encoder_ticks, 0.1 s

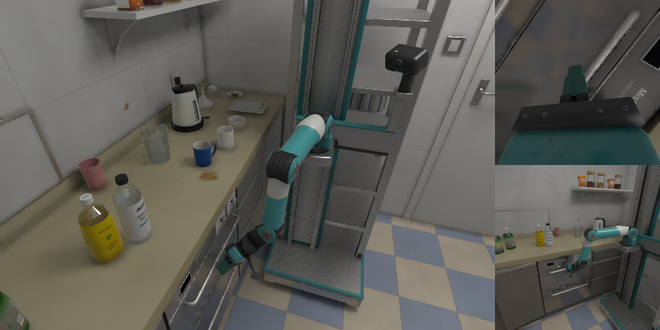R joints 11 84 91 37 -36 -71, 732 -337 653, 54 -60 -59, 71 -6 71, 0. Torso joints 653. Camera 1341 -25 1590, -78 -27 -57, -32 95 0
2172,3003,3078,2468,1642,1238,0,653

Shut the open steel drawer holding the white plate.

2124,2991,3105,2503,1661,1296,15,653
